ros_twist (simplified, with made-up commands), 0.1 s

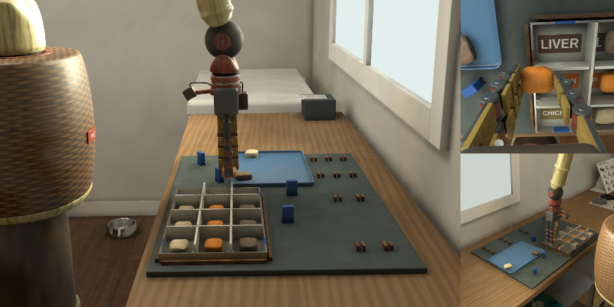R 512 -6 89, 1 0 -100, 5 -100 0, 40. Camera 583 -1283 487, -5 96 -28, 100 5 -2

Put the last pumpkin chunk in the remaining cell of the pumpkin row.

twist: {linear: {x: -0.067, y: -0.102, z: -0.034}, angular: {x: 0.02, y: 0.02, z: -0.04}}
gripper: {position: 0.038}
